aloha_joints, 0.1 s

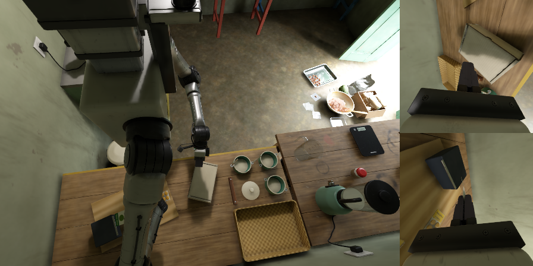R joints -30 57 -59 105 52 -89 -49, -172 -368 181, -90 -18 -39, -39 -3 92, 0. L joints 23 13 -87 103 -145 47 -106, 197 -159 223, -10 -70 -71, 11 70 -71, 0. Torso joints 653. Base. Camera 140 -373 1192, 8 37 -93, 99 -11 4
[0.397, 0.224, -1.514, 1.790, -2.538, 0.822, -1.849, 0.00, -0.519, 0.995, -1.035, 1.837, 0.916, -1.547, -0.847, 0.00, 0.653, 0.000, 0.000, 0.000]

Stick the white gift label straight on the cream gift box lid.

[0.398, 0.224, -1.515, 1.790, -2.537, 0.822, -1.849, 0.00, -0.489, 1.042, -0.989, 1.991, 0.976, -1.606, -0.754, 0.00, 0.653, 0.000, 0.000, 0.000]
